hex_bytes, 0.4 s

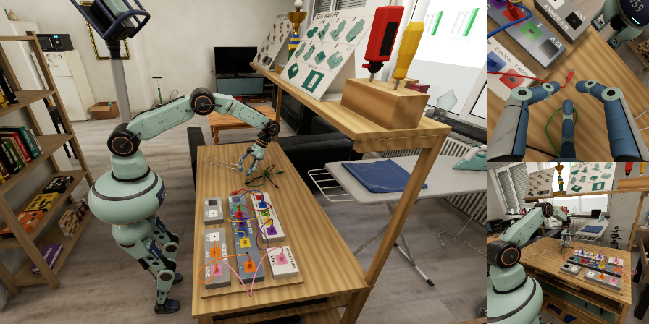R 16 621 980, -47 84 -26, -43 4 90, 30, tips 0 -23 147, 20 11 147, -20 12 147. Base. Camera 1580, 0 50 87, 100 0 0

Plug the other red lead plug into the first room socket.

71981A95968893A391C9B800800800800800800800800800800800800
